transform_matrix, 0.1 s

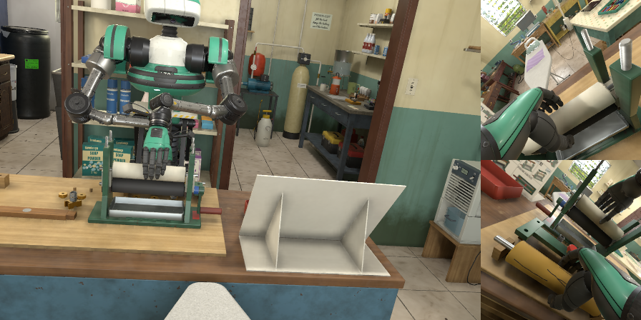R 338 37 46, 15 1 -99, 99 2 15, 59, tips 15 10 124, 21 84 126, 4 84 125, -13 84 122, -27 86 109. L 576 -6 170, 0 -1 -100, -100 0 0, 61, tips 15 -9 124, 21 -85 125, 4 -85 125, -13 -85 122, -27 -87 109. Base. Camera 1789 88 630, -94 14 -31, 11 99 12
right matrix: -0.019 0.988 0.153 0.338 1.000 0.017 0.012 0.037 0.009 0.153 -0.988 0.046; gripper: 0.059; thumb: 0.015 0.010 0.124; index: 0.021 0.084 0.126; middle: 0.004 0.084 0.125; ring: -0.013 0.084 0.122; little: -0.027 0.086 0.109
left matrix: 0.001 -1.000 0.002 0.576 -1.000 -0.001 -0.012 -0.006 0.012 -0.002 -1.000 0.170; gripper: 0.061; thumb: 0.015 -0.009 0.124; index: 0.021 -0.085 0.125; middle: 0.004 -0.085 0.125; ring: -0.013 -0.085 0.122; little: -0.027 -0.087 0.109
base: 0.000 0.000 0.000

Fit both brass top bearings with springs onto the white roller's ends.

right matrix: -0.019 0.988 0.153 0.338 1.000 0.017 0.012 0.037 0.009 0.153 -0.988 0.055; thumb: 0.015 0.009 0.124; index: 0.021 0.083 0.125; ring: -0.013 0.085 0.122
left matrix: 0.001 -1.000 0.002 0.575 -1.000 -0.001 -0.012 -0.005 0.012 -0.002 -1.000 0.180; gripper: 0.060; ring: -0.013 -0.086 0.122
